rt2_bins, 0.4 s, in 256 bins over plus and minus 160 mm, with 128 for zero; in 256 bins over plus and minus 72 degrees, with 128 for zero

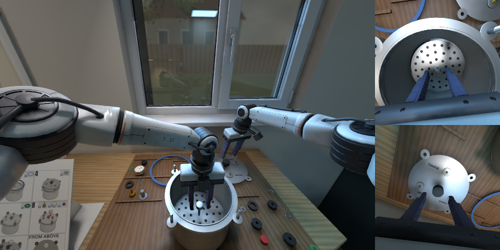R 679 -267 105, 21 9 -97, -26 97 3, 64. L 446 -74 80, 0 0 -100, 0 -100 0, 46. Base. Camera 162 -8 513, 91 -7 -41, -8 -100 0

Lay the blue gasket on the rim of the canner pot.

0 128 128 128 128 128 128 127 129 129 171 128 128 131 163 128 128 128
